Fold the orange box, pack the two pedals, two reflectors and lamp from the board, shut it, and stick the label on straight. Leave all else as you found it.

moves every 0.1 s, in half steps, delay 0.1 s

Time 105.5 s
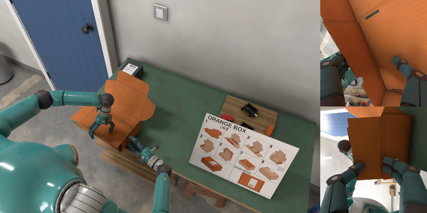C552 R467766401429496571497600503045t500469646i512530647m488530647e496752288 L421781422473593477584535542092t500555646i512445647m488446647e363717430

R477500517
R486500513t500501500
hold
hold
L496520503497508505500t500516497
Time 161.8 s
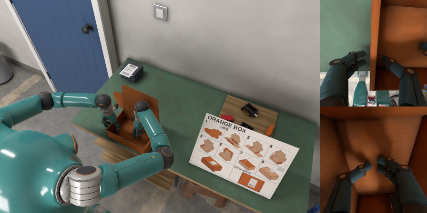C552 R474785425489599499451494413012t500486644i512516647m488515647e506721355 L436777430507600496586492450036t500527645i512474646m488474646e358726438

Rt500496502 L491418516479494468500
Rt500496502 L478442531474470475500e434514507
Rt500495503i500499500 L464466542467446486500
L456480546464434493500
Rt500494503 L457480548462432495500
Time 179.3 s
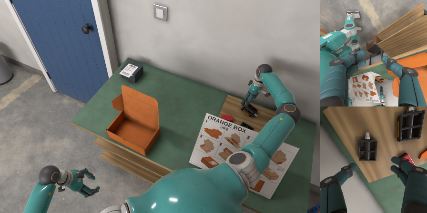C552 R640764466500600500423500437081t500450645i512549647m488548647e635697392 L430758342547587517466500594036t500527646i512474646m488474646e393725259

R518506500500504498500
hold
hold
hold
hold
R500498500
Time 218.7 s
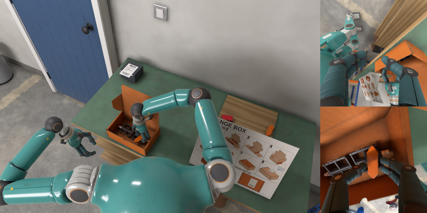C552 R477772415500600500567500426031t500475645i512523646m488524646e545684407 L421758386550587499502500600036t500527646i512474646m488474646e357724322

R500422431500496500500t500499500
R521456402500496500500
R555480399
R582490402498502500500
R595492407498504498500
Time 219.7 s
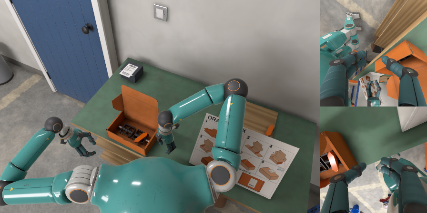C552 R513760395500600500568500426033t500474645i512524646m488525647e580669398 L421758386550587499502500600036t500527646i512474646m488474646e357724322

R575508609500498500500
R577508609e559518478
R579508608500496500500
R581506606500494500500
R582506604502492500500
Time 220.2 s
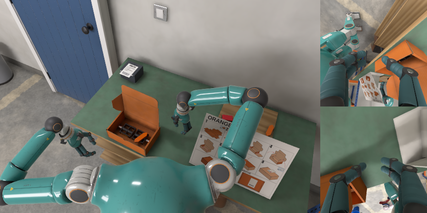C552 R534762424499600499570500428033t500474645i512524646m488525647e596675393 L421758386550587499502500600036t500527646i512474646m488474646e357724322

R584506601502490498500
R586508601502490498500
R592508591500490500500e508518500
R601506577500490500500
R614504550502492500500
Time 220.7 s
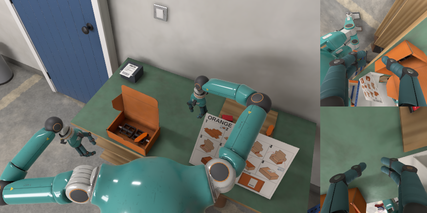C552 R559763449500600499576500434033t500474645i512524646m488525647e600681392 L421758386550587499502500600036t500527646i512474646m488474646e357724322

R625504513502494500500
R630504488502496500500
R630502476
R629502472500498500500
R629502470500496500500e548500445
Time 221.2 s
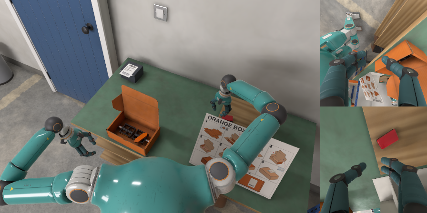C552 R594764447500600500578500437033t500474645i512524646m488525647e615683379 L421758386550587499502500600036t500527646i512474646m488474646e357724322

R629502470e537498452
R629502470500498500500
R629504470
R629502470500498500500
R629502472
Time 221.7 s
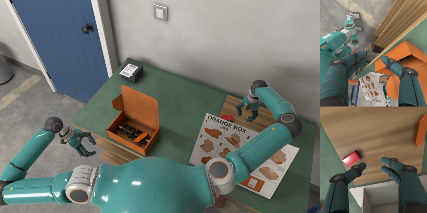C552 R629765439499600500579501439033t500474645i512524646m488525647e624685367 L421758386550587499502500600036t500527646i512474646m488474646e357724322

R629502470500498500500
R629502470500496498500
R627502472
R600504478
R549502488
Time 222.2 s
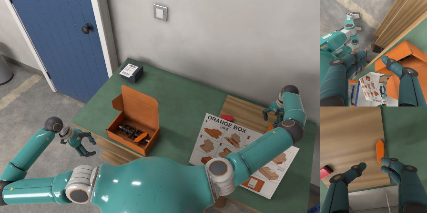C552 R661765431500600500580500440033t500474645i512524646m488525647e625691368 L421758386550587499502500600036t500527646i512474646m488474646e357724322

hold
hold
R500500500500500500500
hold
hold
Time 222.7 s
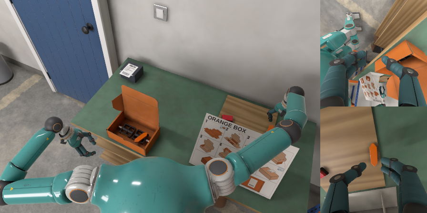C552 R663765430500600500581500441033t500474645i512524646m488525647e625692368 L421758386550587499502500600036t500527646i512474646m488474646e357724322

R500526500500498500500t500498500i500503500m500502500
R502552498500496500500e496518509
R502566498500496500500t500498500i500502500m500502500
R500560500
R500546498
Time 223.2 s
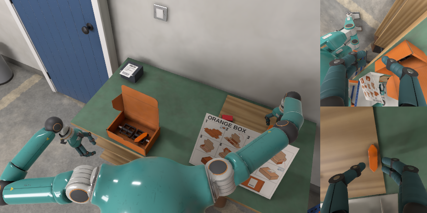C552 R663778430500600500582500443037t500472645i512527646m488527647e624697370 L421758386550587499502500600036t500527646i512474646m488474646e357724322

R500532500
R500524500
R500522500
R500514500
hold
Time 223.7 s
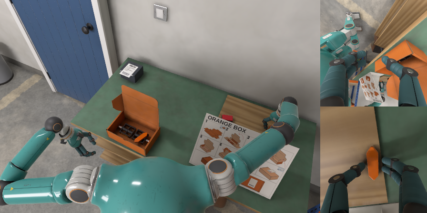C552 R663784430500600500582500443037t500472645i512527646m488527647e623701372 L421758386550587499502500600036t500527646i512474646m488474646e357724322

hold
R500500500t500504500i500495500m500495500
R500498500
Rt500504500m500495500
Rt500504500i500495500m500500499
Rt500504500i500496500
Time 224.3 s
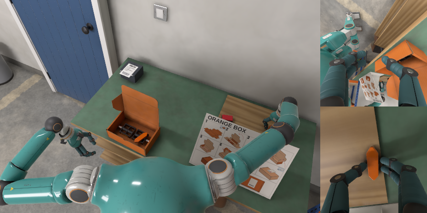C552 R663784430500600500582500443030t500476645i512522646m488524647e624701372 L421758386550587499502500600036t500527646i512474646m488474646e357724322

R500496500t500504500i500496500
R500478500t500504500i500495500m500501500
R494454501t500502499i500498499m500498500
R459432510t500508497i500493498m500493499
R422426518t500513495i500489496m500489498
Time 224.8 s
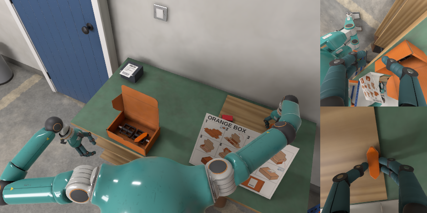C552 R662777430500600500582500443025t500480645i512519647m488524646e625694369 L421758386550587499502500600036t500527646i512474646m488474646e357724322

R391448526t500514495i500488496m500489497
R375474529t500514495i500486495m500490497e494464499 Le500500498
R370492533t500514495i500485495
R368496533500502500500
R368500533
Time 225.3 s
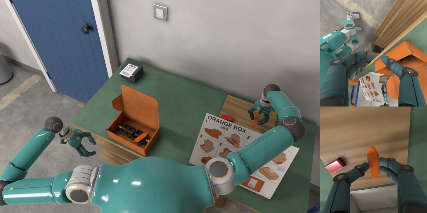C552 R631768438500600500582500442021t500482645i512519646m488520646e624685368 L421758386550587499502500600036t500527646i512474646m488474646e357724322

R368498533
R368500533e465490548
R370498533500502500500
R370498533
R370498533
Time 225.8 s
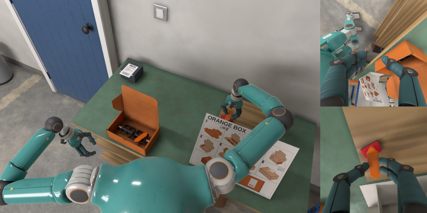C552 R595767447500600500581500441021t500482645i512519646m488520646e614684381 L421758386550587499502500600036t500527646i512474646m488474646e357724322

R367498527
R366498515500502502500e439494551
R372496485
R379492457
R391490428500502500500
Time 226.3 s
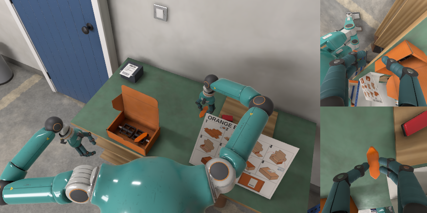C552 R560766449500600500580500440021t500482645i512519646m488520646e600682393 L421758386550587499502500600036t500527646i512474646m488474646e357724322

R404490409
R412490399e484468501
R414490397
R415486395500502500500
R419484394
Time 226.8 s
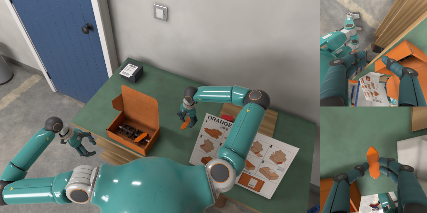C552 R534764424500600500580500440021t500482645i512519646m488520646e594674394 L421758386550587499502500600036t500527646i512474646m488474646e357724322

R424484389
R426482388e444470515
R420480396
R410484408498502500500
R392490442
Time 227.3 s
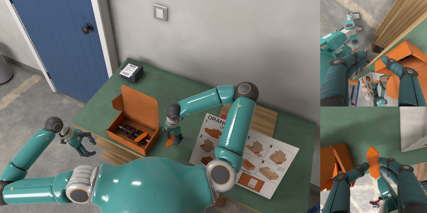C552 R513759395500600501579500439021t500482645i512519646m488520646e577667399 L421758386550587499502500600036t500527646i512474646m488474646e357724322

R377498478
R370506512e373512518
R370510535e382522512
R373510550
R382512561
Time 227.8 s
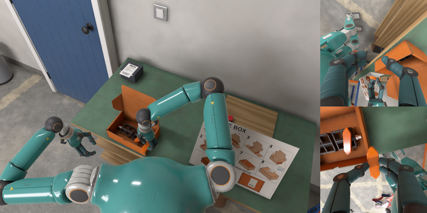C552 R479759395500600499579499439021t500482645i512519646m488520646e544672404 L421758386550587499502500600036t500527646i512474646m488474646e357724322

R401508583
R421508604
R447506619
R466504621
R484502583
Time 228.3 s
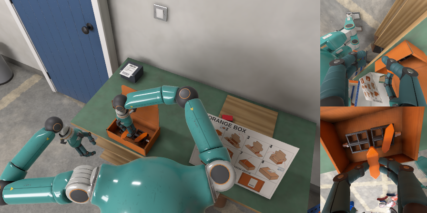C552 R457761420500600499579499439021t500482645i512519646m488520646e526686403 L421758386550587499502500600036t500527646i512474646m488474646e357724322

R497500535
hold
hold
hold
hold
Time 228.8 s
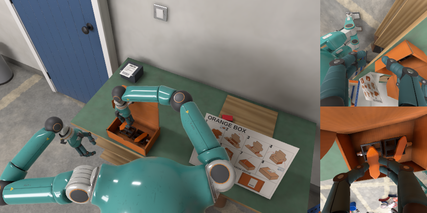C552 R456761427500600500579500439021t500482645i512519646m488520646e525687402 L421758386550587499502500600036t500527646i512474646m488474646e357724322

hold
R500502502
hold
hold
hold
R498526500
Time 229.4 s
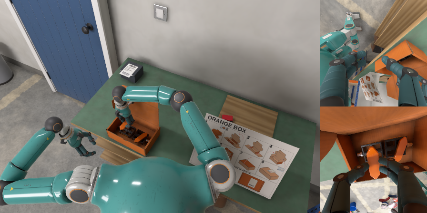C552 R456762428500600500579500439021t500482645i512519646m488520646e525687402 L421758386550587499502500600036t500527646i512474646m488474646e357724322

R495554503
R491568504
R489564506
R493552504
R498538500
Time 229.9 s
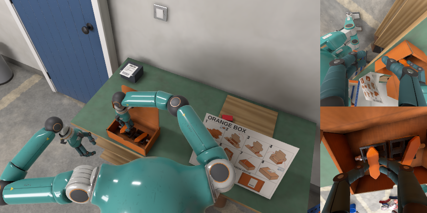C552 R454776429500600500579500439021t500482645i512519646m488520646e521698401 L421758386550587499502500600036t500527646i512474646m488474646e357724322

R500520500
hold
hold
R500502500t500507498i500493498m500495499
Rt500501500i500500501m500500501
